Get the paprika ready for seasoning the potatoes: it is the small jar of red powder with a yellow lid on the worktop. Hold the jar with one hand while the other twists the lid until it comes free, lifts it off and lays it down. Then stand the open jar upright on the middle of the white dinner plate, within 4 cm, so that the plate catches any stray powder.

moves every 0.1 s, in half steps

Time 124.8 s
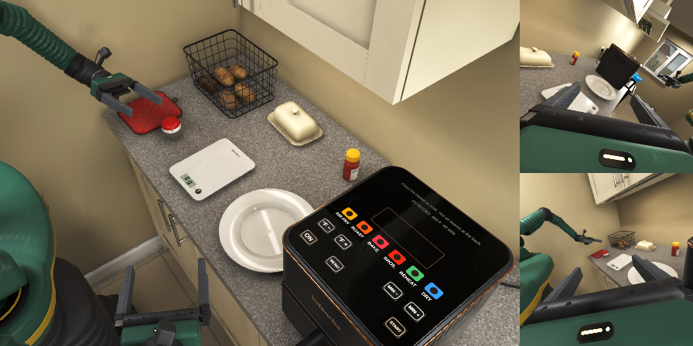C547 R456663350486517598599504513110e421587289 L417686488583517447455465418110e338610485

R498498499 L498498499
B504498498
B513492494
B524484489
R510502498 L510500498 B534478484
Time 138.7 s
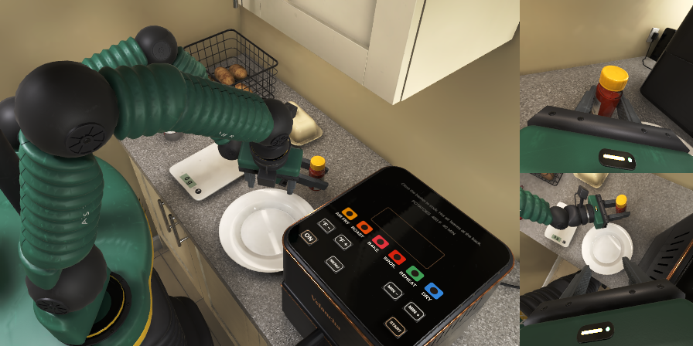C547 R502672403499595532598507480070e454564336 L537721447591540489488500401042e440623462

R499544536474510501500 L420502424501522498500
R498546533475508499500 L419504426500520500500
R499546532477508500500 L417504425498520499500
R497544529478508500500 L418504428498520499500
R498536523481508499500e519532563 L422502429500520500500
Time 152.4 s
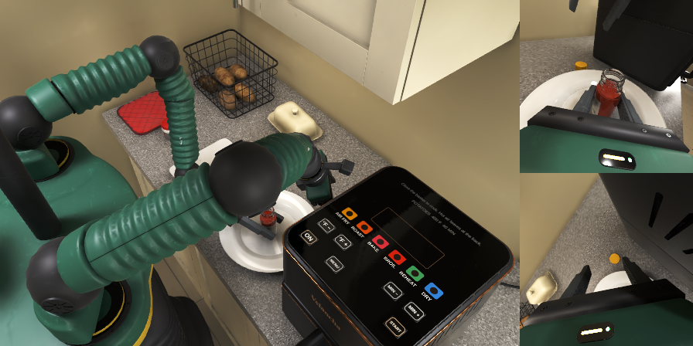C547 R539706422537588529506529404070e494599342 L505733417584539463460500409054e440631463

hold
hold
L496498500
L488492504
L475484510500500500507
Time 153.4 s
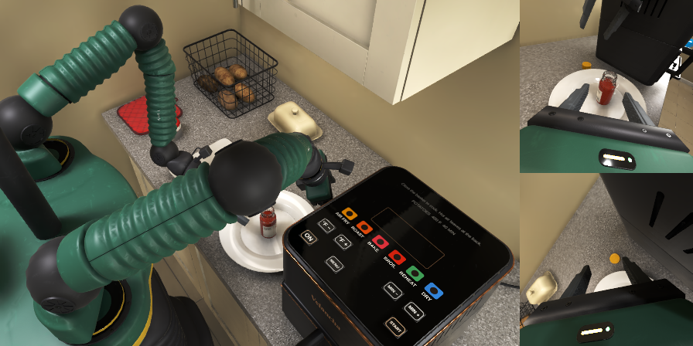C547 R539706422537588529506529404070e494599342 L490722424582544464460500408075e433616468

L453432516512502530500
L458436514514500531500
L463440512513500528500
L470454510510500523500
L480468507506500517500
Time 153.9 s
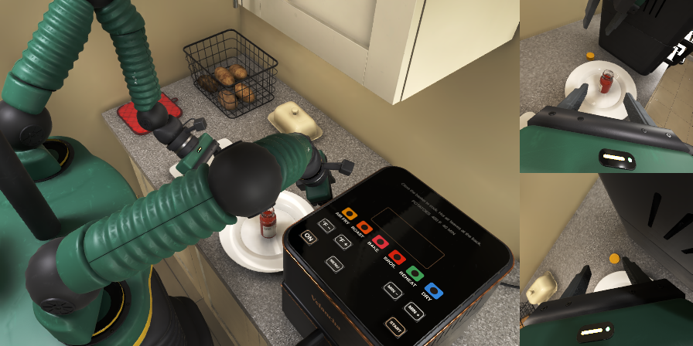C547 R539706422537588529506529404070e494599342 L479706428567568471460500408079e420584455

L488480504505500510500
L494486504502500505500
L496492500
hold
hold
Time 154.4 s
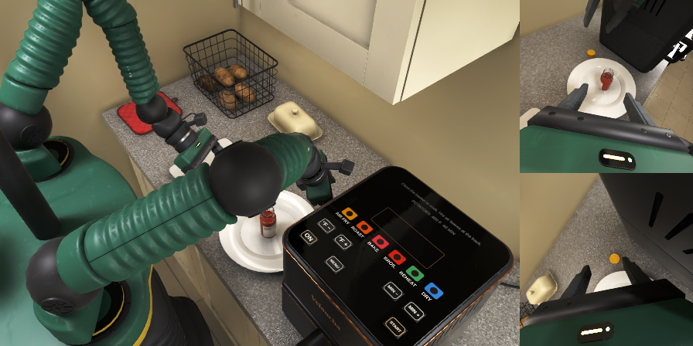C547 R539706422537588529506529404070e494599342 L478704429565571472460500408079e417579452

hold
hold
hold
hold
hold
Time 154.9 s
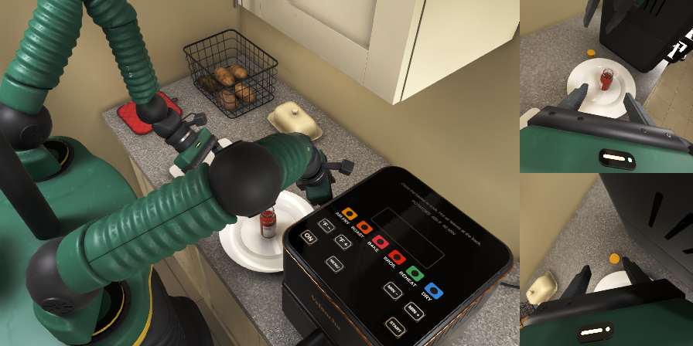C547 R539706422537588529506529404070e494599342 L478704429565571472460500408079e417579452

done
